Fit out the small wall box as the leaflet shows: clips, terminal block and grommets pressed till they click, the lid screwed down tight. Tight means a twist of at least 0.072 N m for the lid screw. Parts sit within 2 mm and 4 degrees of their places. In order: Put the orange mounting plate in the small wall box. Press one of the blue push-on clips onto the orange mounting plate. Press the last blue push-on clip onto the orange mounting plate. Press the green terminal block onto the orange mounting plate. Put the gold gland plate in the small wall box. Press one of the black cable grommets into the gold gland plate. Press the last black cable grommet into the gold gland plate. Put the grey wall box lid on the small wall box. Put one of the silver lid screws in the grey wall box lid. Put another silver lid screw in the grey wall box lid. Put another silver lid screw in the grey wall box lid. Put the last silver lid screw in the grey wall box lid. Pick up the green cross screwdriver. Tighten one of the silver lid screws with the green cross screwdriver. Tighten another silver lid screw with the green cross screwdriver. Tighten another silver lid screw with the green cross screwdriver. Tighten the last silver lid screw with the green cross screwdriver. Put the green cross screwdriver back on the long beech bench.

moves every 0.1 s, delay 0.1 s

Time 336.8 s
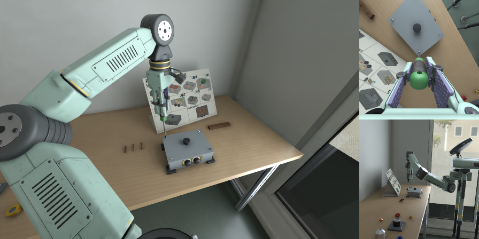C537 R487562351499600500449500414031e432539290 E484537

R500503500500561499500e498502499
R500502500500557500500e498500498
R500498500500536499500
R501493500500509499500
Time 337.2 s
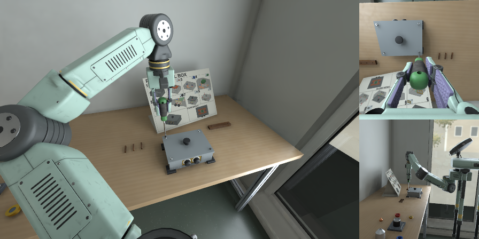C537 R487562351499600500401499485031e432539290 E484537

R502493500500478499500e504485492
R502496500500453500500e505476485
R501498501500442500500e506474483
R500499502500441500500e504486491
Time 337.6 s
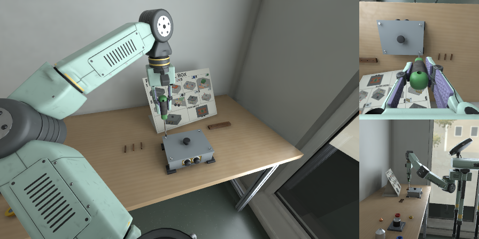C537 R488560351500600500408500461031e433534287 E484537

R500499501500440500500e502496498
R500499501500440500500e501497499
R500499501500441500500e501499500
R500499501500440500500e500503503
